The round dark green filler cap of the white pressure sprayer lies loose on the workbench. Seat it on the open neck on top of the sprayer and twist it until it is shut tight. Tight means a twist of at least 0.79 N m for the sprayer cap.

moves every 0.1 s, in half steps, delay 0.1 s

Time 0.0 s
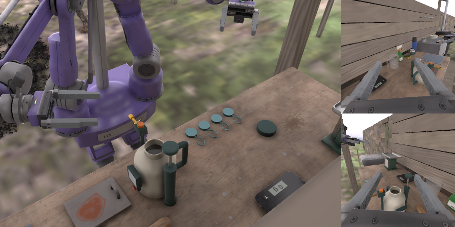C544 R455634388599507509508502400080e414610483 L546623459478507403402498522080e456612514

hold
R500508497498498504500 L506512498506500498500
R499520493496496508500 L515532493514500495500
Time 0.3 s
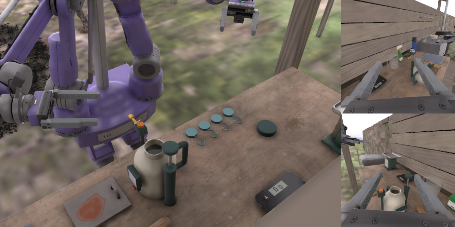C544 R455635387599508509509502400080e414610482 L547624459478509403402499522080e456611514

R501534484494492515500 L527556486525500490500
R501550479490488523500 L538582481539502485500
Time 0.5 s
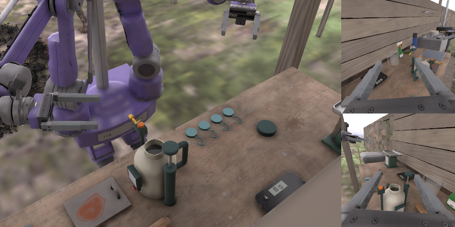C544 R455637387599511510511500401080e413610481 L548628458478514403402499522080e457611514

R500558474489486529500 L547596479546502482500
R502562473489484529500 L550600479546502482500
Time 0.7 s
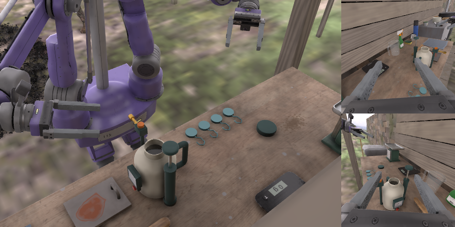C544 R455644383596524516517497401080e412609474 L554640455479535409403503523080e463610516

R499562473489482529500 L549600482548504483500
R499564473489480529500 L551600483549504482500
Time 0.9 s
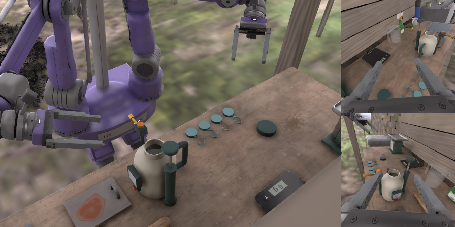C544 R456649381593532520522496403080e411609472 L558648454480547414403504525080e466610516

R499562473491478527500 L551598483549504482500
R498562474492478526500 L551596483549504482500
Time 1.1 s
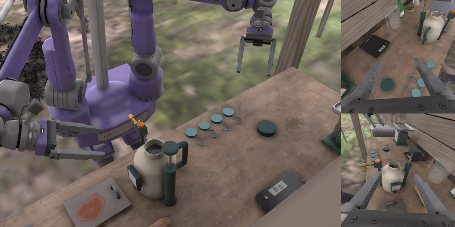C544 R455658378585544527533495406080e410610462 L565662452483567428404506528080e474609516

R500566477492478526500 L549596485549504482500
R507570479493476523493 L547594489549506485500
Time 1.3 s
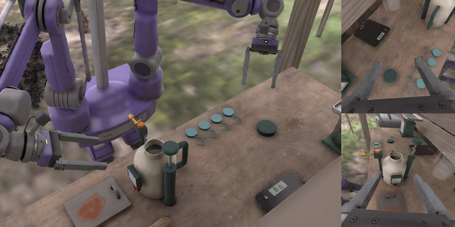C544 R455663376580551531539496408080e410611459 L569670450486577438405507530080e477610516

R517576489496476521500 L542588492549506485500
R531580501496480518490 L538586493549504485500
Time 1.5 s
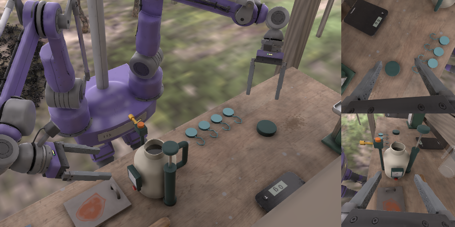C544 R457673374570559539549498413073e410613451 L575682449490590457406506535080e486611513

R536566510497488512500 L533582497550504486500
R531546517499494506500 L530578499549506488500
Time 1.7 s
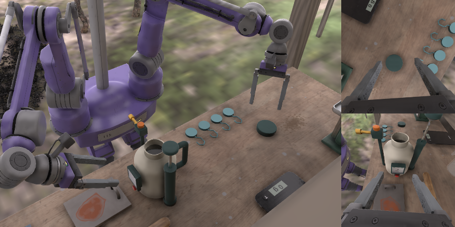C544 R461681375565563542554500416070e411613448 L579691448494597475407504537080e491612510

R521524514 L524566502543504490500
R509508505 L517548502534502491500
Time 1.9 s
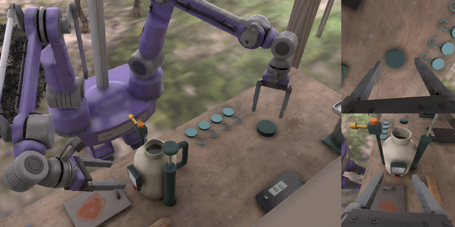C544 R463684376564564543555500416070e412614448 L582699448498600491408502539080e496614506

R501500502 L510528503521502494500
hold
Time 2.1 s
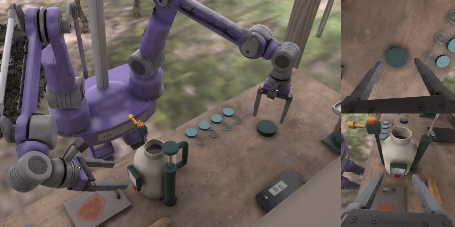C544 R464684376564564542555500416070e412613448 L583702448500600499408500540080e498616504

L500502500
hold
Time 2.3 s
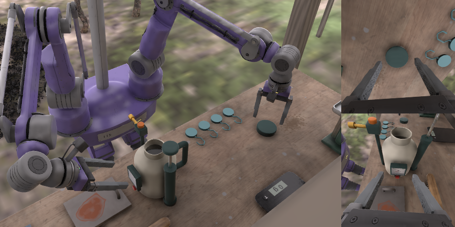C544 R464684376565564542555500416070e412613448 L583703448500600500408500540080e498616504

hold
R507506502 L502508499
R516516511 L504524499
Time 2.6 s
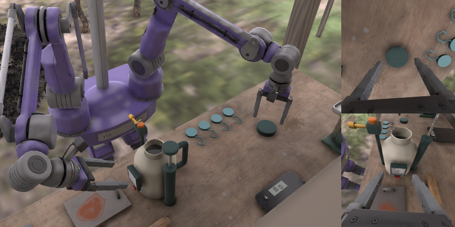C544 R464684376565564542555500416070e412613448 L583703448500600500409500540080e499616504

R529528518 L506540501
R540540525500498500500 L504552502
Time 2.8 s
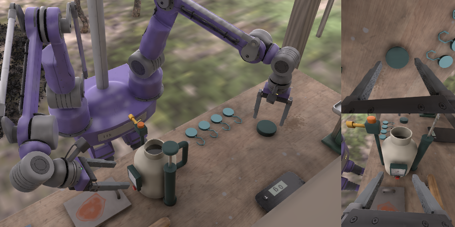C544 R465686377565563542555500416070e412613448 L583705448500600500408500540080e499616503

R540540525 L503546500
R532532521 L502532499
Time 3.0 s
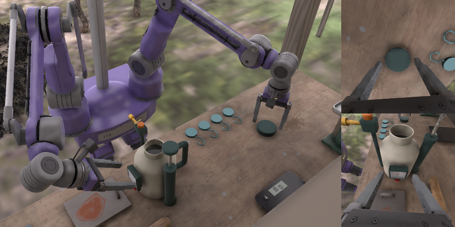C544 R471691381564563543555500417070e413614448 L584712448500600500408500540080e501617502

R520518512 L499516498
hold
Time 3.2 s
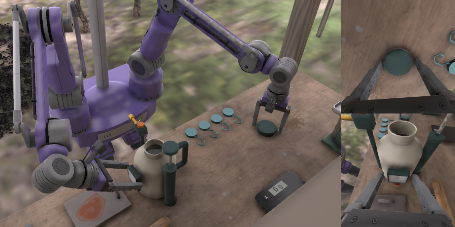C544 R474694383564563543556500417070e413614448 L584715448500600500408500540080e502618502

hold
R499500498498500501460 L500500500501500502460
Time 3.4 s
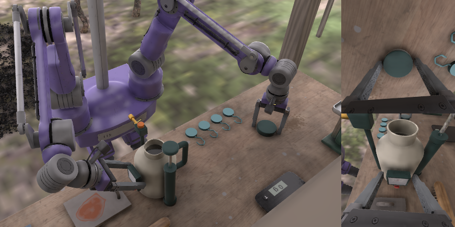C544 R474694383564563543556500417070e414614448 L584715448500600500409500540080e502618502

R500500500500500500460 L500500500501500502460
R500500500500500500460 L501500502500500500460
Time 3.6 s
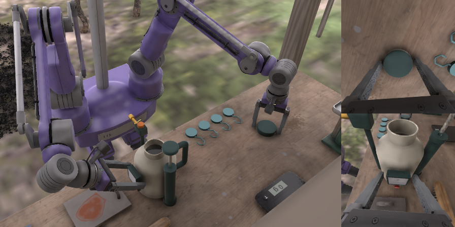C544 R474694383564564543555500417070e413614449 L584715448500600500409500540080e502618501

L500500500499500498460
R500500500500500500460 L500500500500500500490
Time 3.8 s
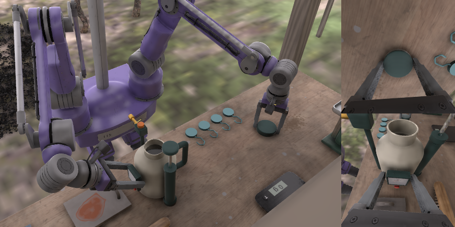C544 R474694383564564543556500417051e413614448 L584715448500600500409500540069e502618501

R500500500500500500490 L500500500500500500490
R500500500500500500490 L500500500500500500490
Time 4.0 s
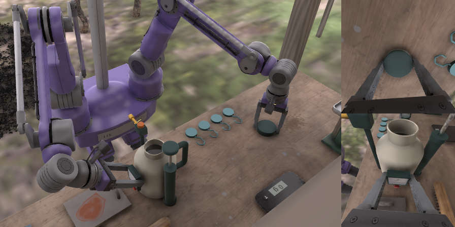C544 R474694383564564543555500417052e414614448 L584715448500600500409500540069e502618501

R500500500500500500490
hold
hold
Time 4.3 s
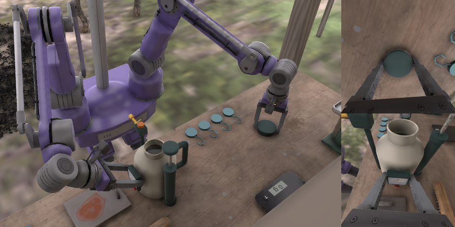C544 R474694383564564543555500417052e413614448 L584715448500600500409500540069e502618501

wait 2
L499480498
L495454496500502500500
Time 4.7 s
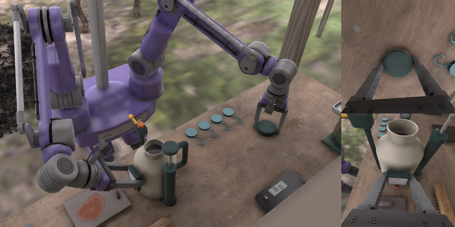C544 R474694383564564543556500417052e413614448 L584713448500600500409500540069e502618502

L491426495500504503500
L487406493498506504500
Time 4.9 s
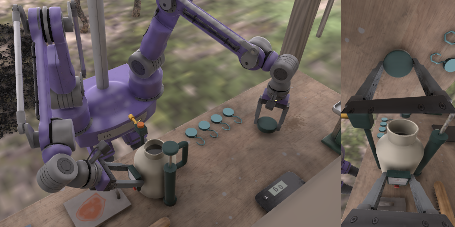C544 R474694383564564543556500417052e414614448 L583706447499600500409499542069e500616503

L481396489498506504500
L472396484498506501500
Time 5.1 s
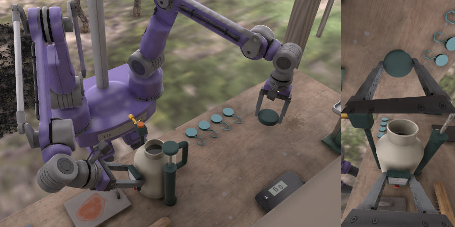C544 R474694383564564543556500417052e414614448 L582697447498600499410498543069e498616504

L462404477498508501500
L450412468498508504500
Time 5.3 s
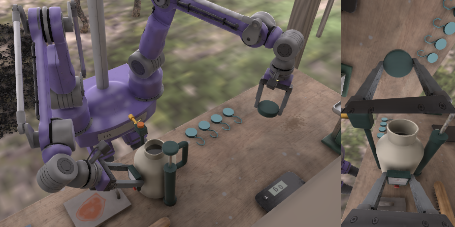C544 R474694383564564543556500417052e413614448 L578686445498600499411498545069e496615505

L435424459496508505500
L424438455498508504500
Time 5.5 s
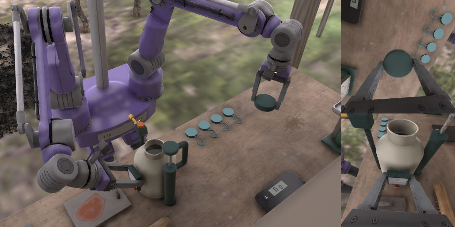C544 R474694383564564543556500417052e413614448 L570675440495600498413497549069e492613506

L415456450498506504500
L411472445498506504500
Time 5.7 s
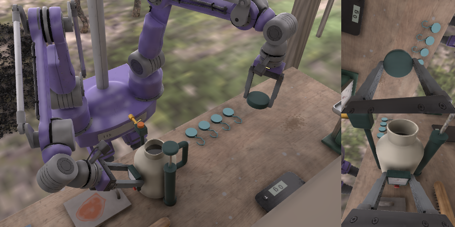C544 R474694383564564543556500417052e414614448 L564671436495600498414496551069e491613507

L410484443498506504500
L407490443498506504500
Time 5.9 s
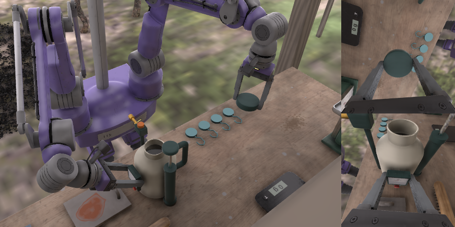C544 R474694383564564543556500417052e413614449 L551668428493600498415496553069e488612508

L406492444498506504500
L407494443498506504500
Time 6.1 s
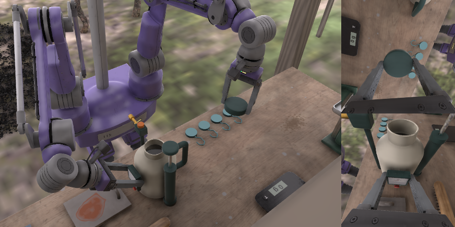C544 R474694383564564543556500417052e413614449 L541667422492600497417495555069e486612508

L407496443495506504500
L410498443495506504500
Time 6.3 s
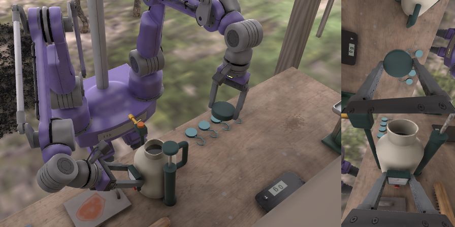C544 R474694383564564543556500417052e414614449 L531666416491600496418495557069e486612508

L413498446498506504500
L414500448498506504500
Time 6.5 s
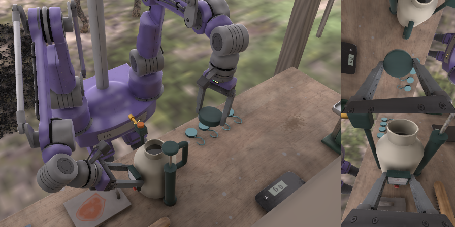C544 R474694383564564543556500417052e414614448 L521666410490599496419494559069e485612506

L417502448498506504500
L419504451498504504500
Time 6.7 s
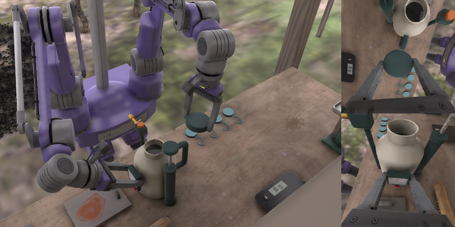C544 R474694383564564543556500417052e413614449 L512666404489599496421494561069e485613504

L432504459498504504500
L451502470
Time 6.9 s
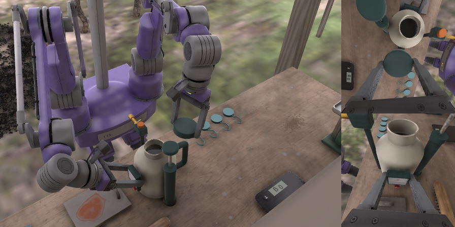C544 R474694383564564543556500417052e413614449 L506667401488599495422493562069e485613503

L475500484
hold
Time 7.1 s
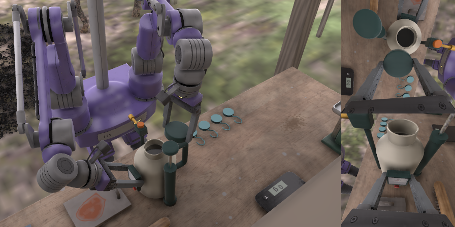C544 R474694383564564543556500417052e413614449 L501667398487599495422493562069e485614501

hold
hold
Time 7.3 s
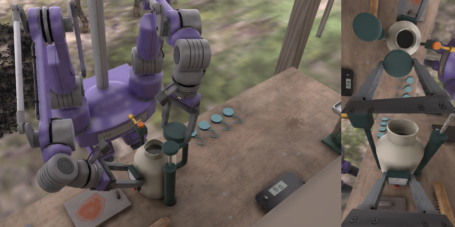C544 R474694383564564543556500417052e414614449 L501667398487599495422493562069e485614501

L484506492
L468510485
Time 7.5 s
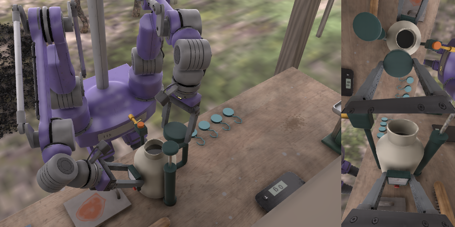C544 R474694383564564543556500417052e413614448 L500667397487599495422493562069e484614501

L457514480
L452516481
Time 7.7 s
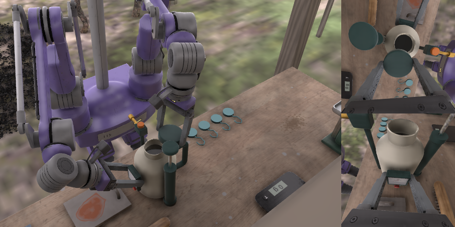C544 R474694383564564543556500417052e413614449 L497668396487599495422493562069e484614500

L456514483
L466512486
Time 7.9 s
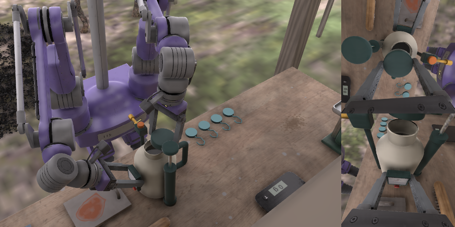C544 R474694383564564543556500417052e413614449 L490670393487599495422493562069e483614499

L477512490500494500500
L487510493501486502500
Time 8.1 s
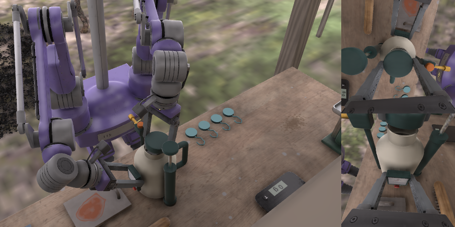C544 R474694383564564543556500417052e413614449 L488672392487599495421493561069e483614498

L494506495504478499500
L496504498506470495500
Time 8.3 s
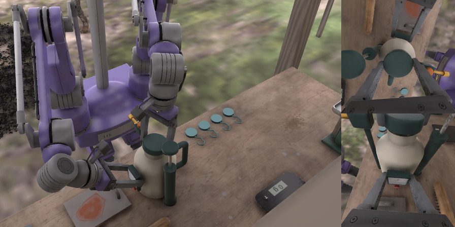C544 R474694383564564543556500417052e413614449 L487673391488599495416492554069e483614497

L496504498507466492500
L497504500507464489500
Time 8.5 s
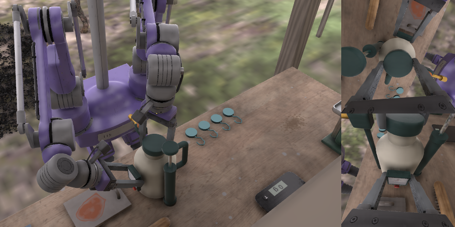C544 R474694383564564543556500417052e414614448 L487673392492600497410494543069e483615497

L497506500507464489500
L500506500504468489500
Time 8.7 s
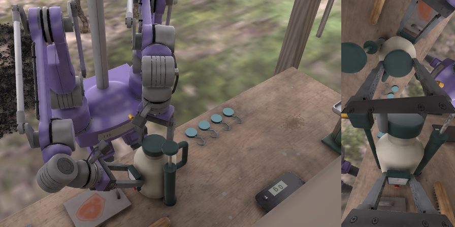C544 R474694383564564543556500417052e414614448 L487673391496600498406496534069e482615496

L500504500502480493500
hold
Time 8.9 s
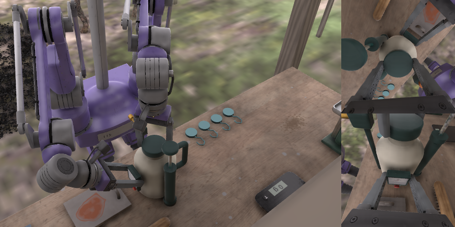C544 R474694383564564543556500417052e413614448 L487674391499600499403500523069e482615495

hold
L500504500
